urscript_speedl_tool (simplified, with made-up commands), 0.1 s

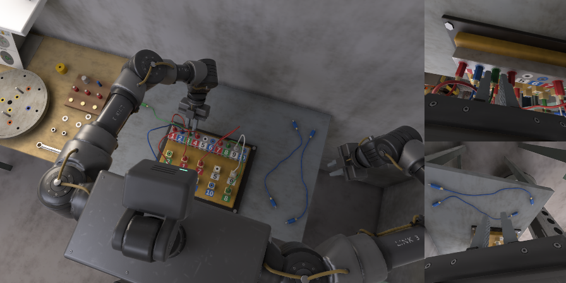R 368 1040 225, -30 95 -3, 12 0 -99, 21. L -133 1146 414, -22 80 -56, 93 0 -37, 17. Base. Camera 1238, -4 95 30, 100 4 0

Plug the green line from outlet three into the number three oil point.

right: speedl(in_tool([0.000, 0.000, 0.000, 0.00, 0.00, 0.00]), a=5)
right: rq_move(206)
left: speedl(in_tool([-0.009, -0.009, -0.109, 0.00, 0.00, 0.00]), a=5)
left: rq_move(215)
set_base([0.000, 0.000, 0.00])
